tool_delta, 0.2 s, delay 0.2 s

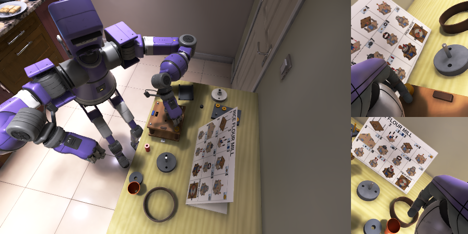R -277 623 253, 0 100 0, 98 0 -18, 28, tips 15 17 124, 15 76 125, 6 44 74, -10 40 66. L -7 811 508, 0 100 0, -58 0 81, 22, tips 15 -19 124, 16 -70 125, 6 -44 74, -10 -40 66. Base. Camera 1786, 1 83 55, 100 -1 0

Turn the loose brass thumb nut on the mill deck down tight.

R499501500t500500500m500500500r500500500 L488493502500500499505i497489501m500500499r500500500 B500500500
